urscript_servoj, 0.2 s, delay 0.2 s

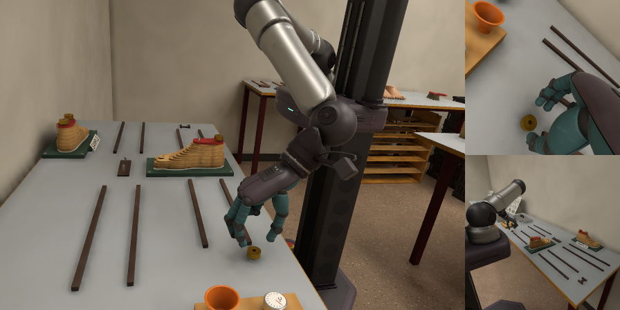R joints -35 72 53 82 79 -72 -59, 374 498 45, 0 0 -100, 100 0 0, 39, tips 15 20 124, 23 74 125, 7 74 125, -10 40 66, -21 40 59. Torso joints 696. Base. Camera 561 948 378, -25 -90 -35, -97 23 10
servoj([-0.6186, 1.2529, 0.9171, 1.4398, 1.3845, -1.2618, -1.0362])
rq_move(153)
set_thumb([0.015, 0.020, 0.124])
set_index([0.023, 0.074, 0.125])
set_middle([0.007, 0.074, 0.125])
set_ring([-0.010, 0.040, 0.066])
set_little([-0.021, 0.040, 0.059])
set_torso([0.696])
set_base([0.000, 0.000, 0.0000])

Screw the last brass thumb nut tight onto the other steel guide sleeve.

servoj([-0.6263, 1.2829, 0.8977, 1.4280, 1.3627, -1.2450, -1.0192])
rq_move(165)
set_thumb([0.015, 0.024, 0.125])
set_index([0.023, 0.069, 0.125])
set_middle([0.007, 0.070, 0.126])
set_little([-0.022, 0.040, 0.059])
set_base([0.000, 0.000, -0.0001])
